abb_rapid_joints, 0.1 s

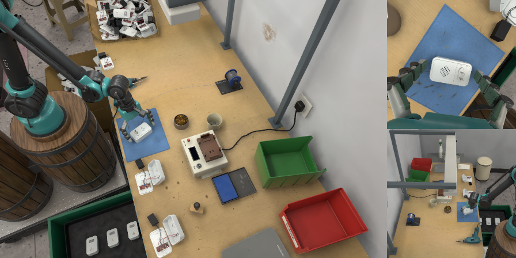R joints 26 16 153 -13 78 47, 593 -292 21, 9 -29 -95, -95 -31 0, 115. Camera 551 -955 1028, 22 48 -85, 90 -43 -1
MoveAbsJ [26.5,15.9,153.1,-12.7,77.9,46.7], vmax, fine, tool0;
g_MoveTo 115.5;

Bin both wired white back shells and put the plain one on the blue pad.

MoveAbsJ [26.5,15.5,152.8,-12.4,77.7,46.7], vmax, fine, tool0;
